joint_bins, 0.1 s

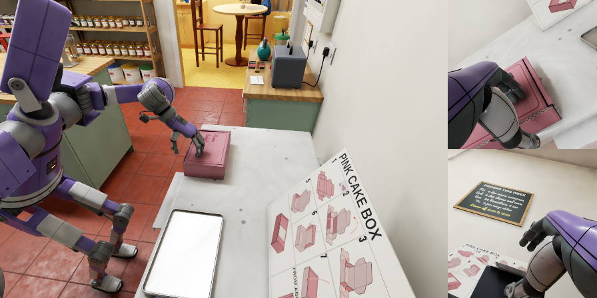R joints 31 35 31 88 -29 49 84, 529 -429 77, 90 43 -13, 14 0 99, 63, tips 15 8 124, 21 86 125, 4 86 125, -12 87 122. L joints 115 41 -65 119 58 -95 71, 532 87 79, -1 -8 -100, -100 -1 1, 63, tips 15 -8 124, 21 -86 125, 4 -85 125, -12 -87 122. Torso joints 291. Base. Camera 751 -503 593, -11 77 -63, 99 14 0

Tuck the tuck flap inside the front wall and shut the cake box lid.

133 128 124 123 128 128 126 146 128 130 128 128 126 128 128 126 128 128 126 128 131 127 130 127 131 125 127 158 128 128 128 128 128 128 128 128 128 128 128 128 128 128 128 128
